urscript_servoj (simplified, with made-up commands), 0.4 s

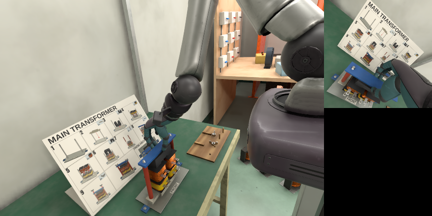R joints 20 47 40 134 43 -44 -43, 424 96 180, -1 0 -100, 100 -1 -1, 25, tips 15 26 124, 24 66 125, 6 66 125, -10 43 56, -22 42 51. Torso joints 841. Base. Camera 111 461 539, 55 -73 -42, -82 -55 -12
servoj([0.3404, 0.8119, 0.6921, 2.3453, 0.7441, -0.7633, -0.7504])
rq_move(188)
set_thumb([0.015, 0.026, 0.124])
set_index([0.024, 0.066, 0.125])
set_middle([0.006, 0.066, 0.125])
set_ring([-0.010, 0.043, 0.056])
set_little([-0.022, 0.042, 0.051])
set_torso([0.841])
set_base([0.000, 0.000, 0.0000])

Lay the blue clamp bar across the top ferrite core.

servoj([0.3381, 0.8253, 0.6874, 2.3421, 0.7331, -0.7713, -0.7456])
rq_move(227)
set_thumb([0.016, 0.030, 0.123])
set_index([0.023, 0.064, 0.124])
set_middle([0.006, 0.063, 0.124])
set_ring([-0.010, 0.043, 0.055])
